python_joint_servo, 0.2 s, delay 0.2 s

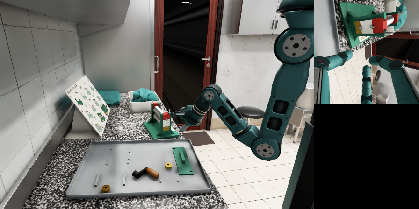R joints 21 -3 137 2 -104 69, 398 -211 973, 34 -75 -56, -34 -66 68, 31, tips 0 -42 153, 13 7 152, -13 7 153. Torso joints 702. Base. Camera 363 662 1358, 18 -93 -33, -98 -20 1
arm.servo_j([0.369, -0.050, 2.390, 0.029, -1.812, 1.212])
arm.gripper.move(0.031)
arm.move_thumb(0.000, -0.042, 0.153)
arm.move_index(0.013, 0.007, 0.152)
arm.move_middle(-0.013, 0.007, 0.153)
torso.move(0.702)
base.move(0.000, 0.000, 0.000)

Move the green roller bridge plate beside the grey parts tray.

arm.servo_j([0.364, -0.019, 2.366, 0.156, -1.791, 1.736])
arm.move_thumb(0.000, -0.043, 0.153)
